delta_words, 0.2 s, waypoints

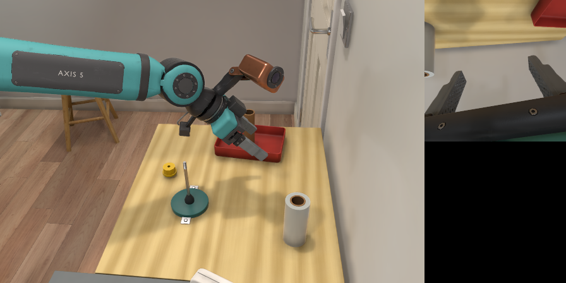R 63 516 694, 67 74 9, -14 1 99, 88. Camera 669, -4 59 80, 100 6 0

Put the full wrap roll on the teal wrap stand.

R right 34 up 4 near 136 cw 15 tipright 4
